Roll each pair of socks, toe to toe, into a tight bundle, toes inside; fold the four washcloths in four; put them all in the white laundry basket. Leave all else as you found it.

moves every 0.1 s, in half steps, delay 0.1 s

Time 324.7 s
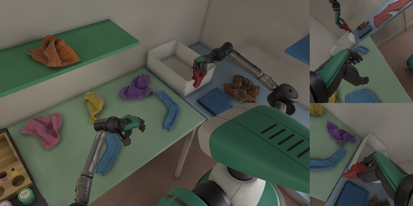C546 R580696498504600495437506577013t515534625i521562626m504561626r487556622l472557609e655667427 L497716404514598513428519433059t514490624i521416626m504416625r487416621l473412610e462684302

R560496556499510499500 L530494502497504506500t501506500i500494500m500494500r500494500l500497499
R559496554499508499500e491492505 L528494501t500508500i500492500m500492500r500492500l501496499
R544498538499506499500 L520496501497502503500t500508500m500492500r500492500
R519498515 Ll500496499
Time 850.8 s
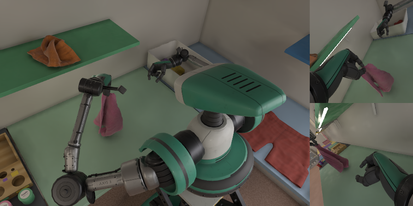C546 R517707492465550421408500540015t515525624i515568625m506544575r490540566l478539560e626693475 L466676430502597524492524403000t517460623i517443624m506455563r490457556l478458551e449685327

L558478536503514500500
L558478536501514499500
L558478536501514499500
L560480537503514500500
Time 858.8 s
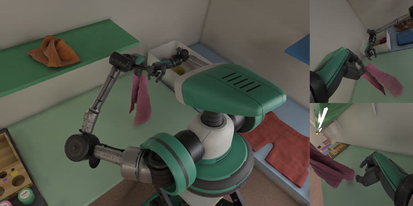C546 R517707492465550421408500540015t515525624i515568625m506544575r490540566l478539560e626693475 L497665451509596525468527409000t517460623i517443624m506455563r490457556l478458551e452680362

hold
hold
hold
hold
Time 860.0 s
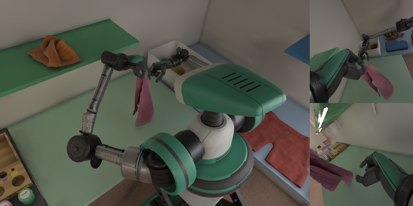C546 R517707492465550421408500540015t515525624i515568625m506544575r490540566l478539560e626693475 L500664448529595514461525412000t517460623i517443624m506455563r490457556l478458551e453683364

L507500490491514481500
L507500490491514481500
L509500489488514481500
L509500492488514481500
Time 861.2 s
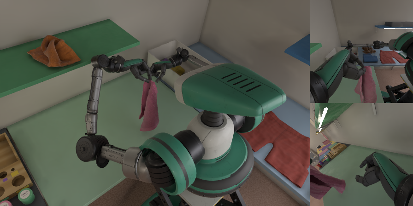C546 R517707492465550421408500540015t515525624i515568625m506544575r490540566l478539560e626693475 L507664441566573481447526419000t517460623i517443624m506455563r490457556l478458551e458692369

L507502490489514483500
L506500495492508488500
hold
hold
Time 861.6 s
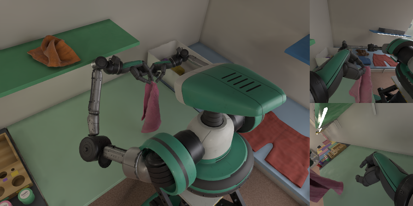C546 R517707492465550421408500540015t515525624i515568625m506544575r490540566l478539560e626693475 L508664439571564471444527422000t517460623i517444624m506455563r490457556l478458551e460695371

hold
hold
hold
hold
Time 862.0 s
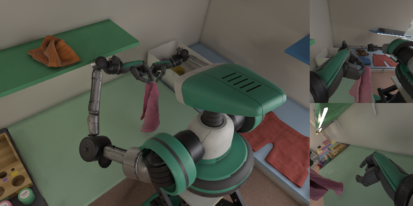C546 R517707492465550421408500540015t515525624i515568625m506544575r490540566l478539560e626693475 L508664439571564471444527422000t517460623i517444624m506455563r490457556l478458551e460695371

hold
hold
hold
hold
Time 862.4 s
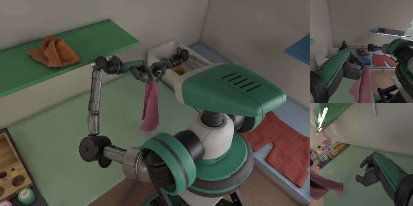C546 R517707492465550421408500540015t515525624i515568625m506544575r490540566l478539560e626693475 L508664439571564471444527422000t517460623i517444624m506455563r490457556l478458551e460695371

hold
hold
hold
hold
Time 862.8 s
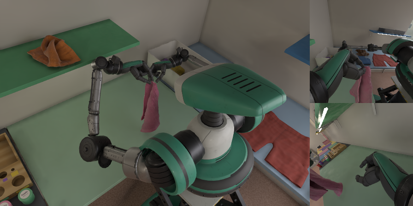C546 R517707492465550421408500540015t515525624i515568625m506544575r490540566l478539560e626693475 L508664439571564471444527422000t517460623i517444624m506455563r490457556l478458551e460695371

hold
hold
hold
hold
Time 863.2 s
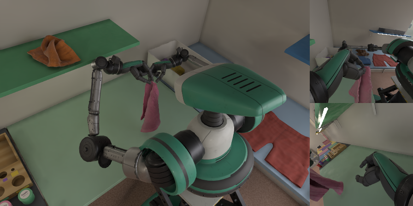C546 R517707492465550421408500540015t515525624i515568625m506544575r490540566l478539560e626693475 L508664439571564471444527422000t517460623i517444624m506455563r490457556l478458551e460695371

hold
hold
hold
hold
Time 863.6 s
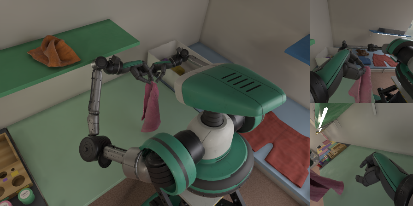C546 R517707492465550421408500540015t515525624i515568625m506544575r490540566l478539560e626693475 L508664439571564471444527422000t517460623i517444624m506455563r490457556l478458551e460695371

hold
hold
hold
hold
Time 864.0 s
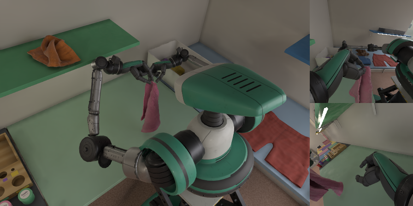C546 R517707492465550421408500540015t515525624i515568625m506544575r490540566l478539560e626693475 L508664439571564471444527422000t517460623i517444624m506455563r490457556l478458551e460695371

hold
hold
hold
hold
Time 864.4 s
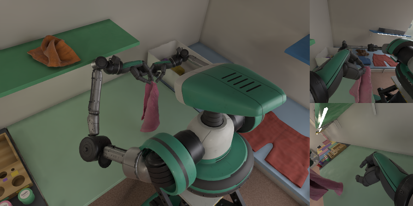C546 R517707492465550421408500540015t515525624i515568625m506544575r490540566l478539560e626693475 L508664439571564471444527422000t517460623i517444624m506455563r490457556l478458551e460695371

hold
hold
hold
R509504483499494501500
R520510465497486500500
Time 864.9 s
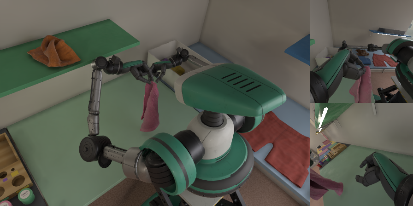C546 R517707491466550421408500540015t515525624i515568625m506544575r490540566l478539560e626693475 L508664439571564471444527422000t517460623i517444624m506455563r490457556l478458551e460695371

R523512457497482500500
R521510458497484503500
R521510458497484503500
R521512458497482500500t500499500
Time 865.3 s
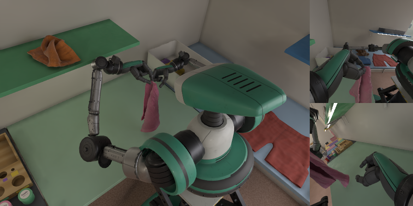C546 R522710482475548416404500529015t515525624i515568625m506544575r490540566l478539560e629694473 L508664439571564471444527422000t517460623i517444624m506455563r490457556l478458551e460695371

R521512458497482500500
R520510460496484501500
R518510458496482501500
R516510458497482500500
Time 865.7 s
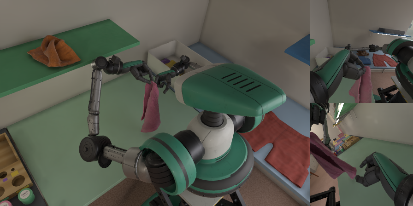C546 R527712473485546412401500516016t515525624i515568625m506544575r490540566l478539560e631695472 L508664439571564471444527422000t517460623i517444624m506455563r490457556l478458551e460695371

R510510458497484500500
R503510459497488500500
R499510458497488500500e496504501
R496510457497486500500e491504503
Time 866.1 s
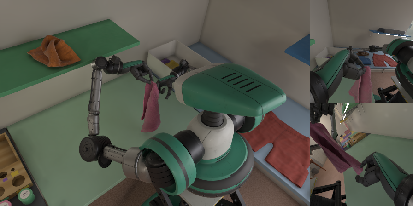C546 R529714464495544410400500506016t515525624i515568625m506544575r490540566l478539560e631696471 L508664439571564471444527422000t517460623i517444624m506455563r490457556l478458551e460695371

R493508460497488500500
R490506463497488500500
R486506467
R480502472
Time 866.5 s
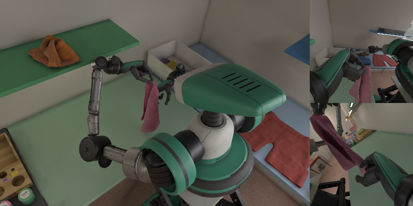C546 R528716456504542409400500496016t515525624i515568625m506544575r490540566l478539560e629698471 L508664439571564471444527422000t517460623i517444624m506455563r490457556l478458551e460695371

R477502475
R475500476
R474500478
R475500479
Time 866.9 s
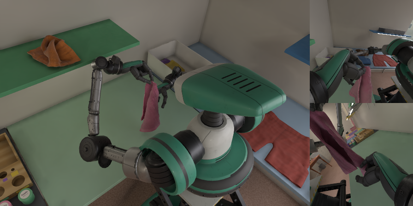C546 R523716451504542409400500496016t515525624i515568625m506544575r490540566l478539560e626700471 L508664439571564471444527422000t517460623i517444624m506455563r490457556l478458551e460695371

R485500487
hold
R500498500
hold
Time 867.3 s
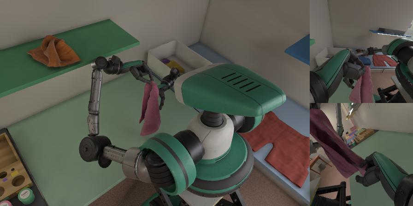C546 R520717448504542409400500496016t515525624i515568625m506544575r490540566l478539560e623702471 L508664439571564471444527422000t517460623i517444624m506455563r490457556l478458551e460695371

hold
hold
hold
hold
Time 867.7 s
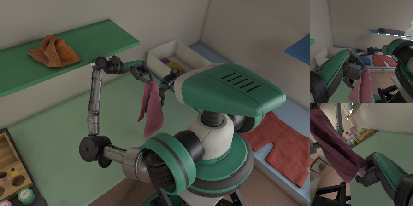C546 R520716448503542409400500496016t515525624i515568625m506544575r490540566l478539560e623701471 L508664439571564471444527422000t517460623i517444624m506455563r490457556l478458551e460695371

hold
hold
hold
hold
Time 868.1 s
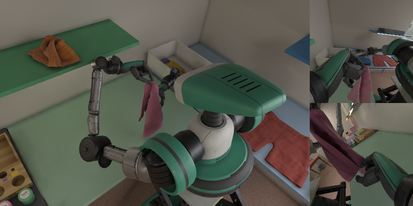C546 R520716448503542409400500496016t515525624i515568625m506544575r490540566l478539560e623701471 L508664439571564471444527422000t517460623i517444624m506455563r490457556l478458551e460695371

hold
hold
hold
hold
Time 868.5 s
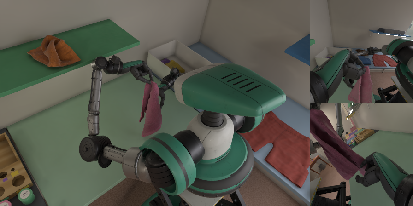C546 R520716448503542409400500496016t515525624i515568625m506544575r490540566l478539560e623701471 L508664439571564471444527422000t517460623i517444624m506455563r490457556l478458551e460695371

hold
hold
hold
hold
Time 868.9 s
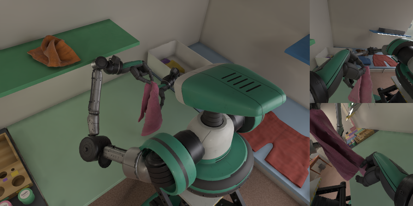C546 R520716448503542409400500496016t515525624i515568625m506544575r490540566l478539560e623701471 L508664439571564471444527422000t517460623i517444624m506455563r490457556l478458551e460695371

hold
hold
hold
hold
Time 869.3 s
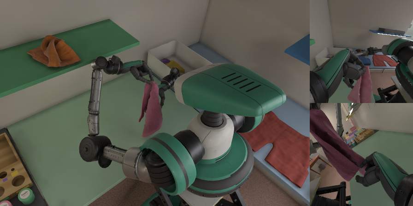C546 R520716448503542409400500496016t515525624i515568625m506544575r490540566l478539560e623701471 L508664439571564471444527422000t517460623i517444624m506455563r490457556l478458551e460695371

hold
hold
hold
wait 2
R510492505500506500500t500498500i500503500
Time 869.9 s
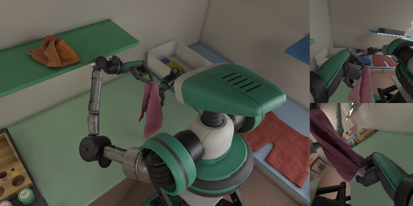C546 R520716448503542409400500496016t515525624i515568625m506544575r490540566l478539560e623701471 L508664439571564471444527422000t517460623i517444624m506455563r490457556l478458551e460695371

R521486511500510500500t500496500i500504500
R528480512500514500500i499504500
R527476511499514501500t500497500
R525470504499518501500t500495500i500505500
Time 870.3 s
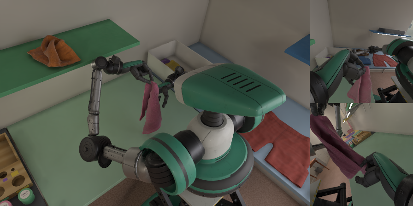C546 R524713451496542409400500504021t515521624i515572625m506544575r490540566l478539560e629699471 L508664439571564471444527422000t517460623i517444624m506455563r490457556l478458551e460695371

R524464497496522501500t500497500i500503500
R523460489494524500500t500493500i500507500
R520458487494522500500t500498500i500502500
R515462481496518501500t500494500i500506500
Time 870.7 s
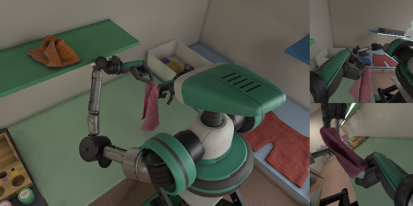C546 R528705450481540410402500520030t515516624i515578625m506544575r490540566l478539560e641691468 L508664439571564471444527422000t517460623i517444624m506455563r490457556l478458551e460695371

R512466478497514500500t500498500i500502500
R508470476497514500500t500494500i500505500
R506472478497514500500
R503484486
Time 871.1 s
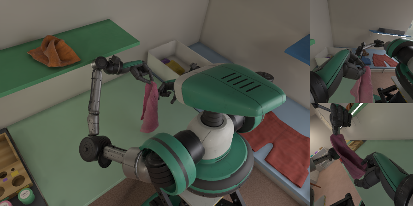C546 R530698445471538412405500532036t515511624i515582625m506544575r490540566l478539560e650680466 L508664439571564471444527422000t517460623i517444624m506455563r490457556l478458551e460695371

R500494494499502501500
hold
hold
hold
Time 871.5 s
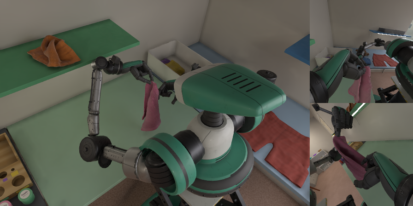C546 R530697444469537413406500534039t515509624i515584625m506544575r490540566l478539560e652677465 L508664439571564471444527422000t517460623i517444624m506455563r490457556l478458551e460695371

hold
hold
hold
hold
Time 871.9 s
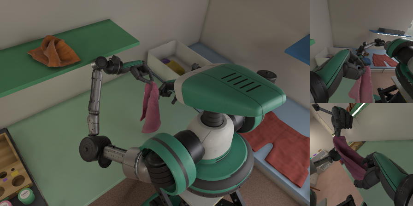C546 R530697444469537413406500534039t515509624i515584625m506544575r490540566l478539560e652677465 L508664439571564471444527422000t517460623i517444624m506455563r490457556l478458551e460695371

hold
hold
hold
hold
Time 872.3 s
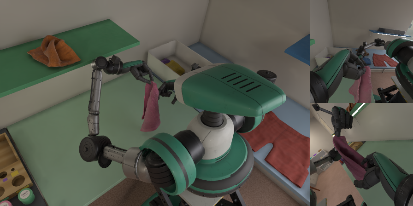C546 R530697444469537413406500534039t515509624i515584625m506544575r490540566l478539560e652677465 L508664439571564471444527422000t517460623i517444624m506455563r490457556l478458551e460695371

hold
hold
hold
hold
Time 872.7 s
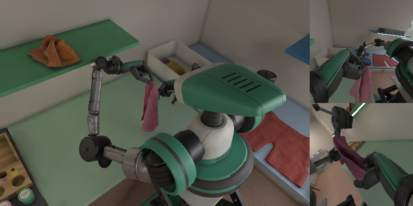C546 R530697444469537413406500534039t515509624i515584625m506544575r490540566l478539560e652677465 L508664439571564471444527422000t517460623i517444624m506455563r490457556l478458551e460695371

hold
hold
hold
hold
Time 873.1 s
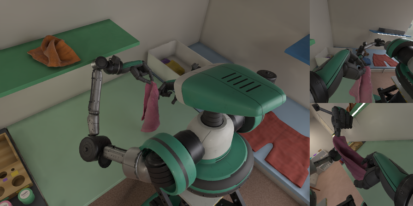C546 R530697444469537413406500534039t515509624i515584625m506544575r490540566l478539560e652677465 L508664439571564471444527422000t517460623i517444624m506455563r490457556l478458551e460695371

hold
hold
hold
hold
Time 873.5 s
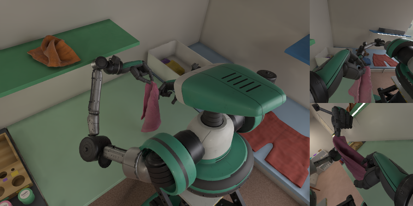C546 R530697444469537413406500534039t515509624i515584625m506544575r490540566l478539560e652677465 L508664439571564471444527422000t517460623i517444624m506455563r490457556l478458551e460695371

hold
hold
hold
hold
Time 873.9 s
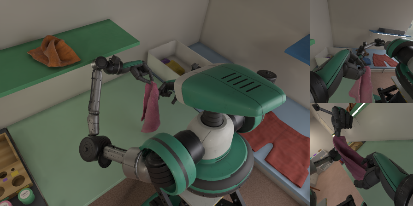C546 R530697444469537413406500534039t515509624i515584625m506544575r490540566l478539560e652677465 L508664439571564471444527422000t517460623i517444624m506455563r490457556l478458551e460695371

hold
hold
hold
hold
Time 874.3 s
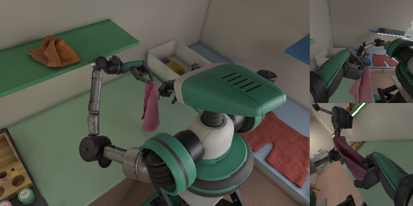C546 R530697444469537413406500534039t515509624i515584625m506544575r490540566l478539560e652677465 L508664439571564471444527422000t517460623i517444624m506455563r490457556l478458551e460695371

hold
hold
hold
hold
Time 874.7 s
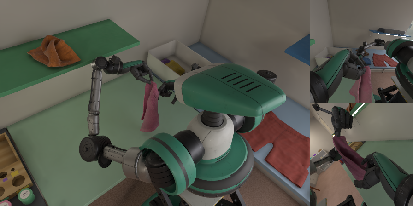C546 R530697444469537413406500534039t515509624i515584625m506544575r490540566l478539560e652677465 L508664439571564471444527422000t517460623i517444624m506455563r490457556l478458551e460695371

hold
hold
hold
hold
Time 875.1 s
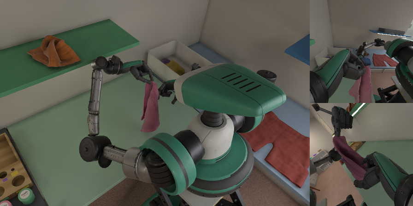C546 R530697444469537413406500534039t515509624i515584625m506544575r490540566l478539560e652677465 L508664439571564471444527422000t517460623i517444624m506455563r490457556l478458551e460695371

hold
hold
hold
hold
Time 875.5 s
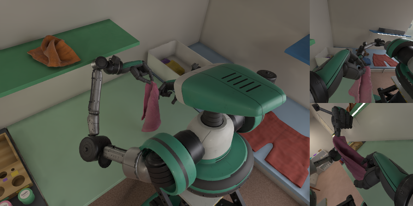C546 R530697444469537413406500534039t515509624i515584625m506544575r490540566l478539560e652677465 L508664439571564471444527422000t517460623i517444624m506455563r490457556l478458551e460695371

hold
hold
hold
hold
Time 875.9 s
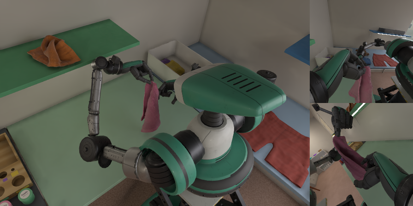C546 R530697444469537413406500534039t515509624i515584625m506544575r490540566l478539560e652677465 L508664439571564471444527422000t517460623i517444624m506455563r490457556l478458551e460695371

hold
hold
hold
hold
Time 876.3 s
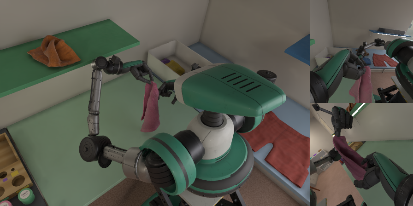C546 R530697444469537413406500534039t515509624i515584625m506544575r490540566l478539560e652677465 L508664439571564471444527422000t517460623i517444624m506455563r490457556l478458551e460695371

hold
hold
hold
hold
R496498493500506500500
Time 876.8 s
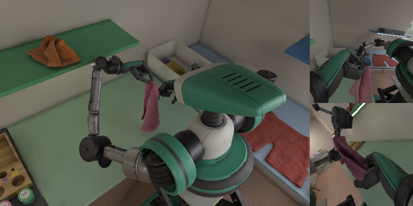C546 R530697444469537413406500534039t515509624i515584625m506544575r490540566l478539560e652677465 L508664439571564471444527422000t517460623i517444624m506455563r490457556l478458551e460695371

R491498484500514500500
R489498480501516499500
R489498480501516499500
R488498481500516500500
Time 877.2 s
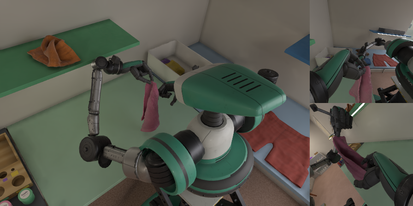C546 R529697442462538415409500541039t515509624i515584625m506544575r490540566l478539560e653674464 L508664439571564471444527422000t517460623i517444624m506455563r490457556l478458551e460695371

R488498481500516500500
R487498480500512500500
R487498480500508500500
R488500484500506500500
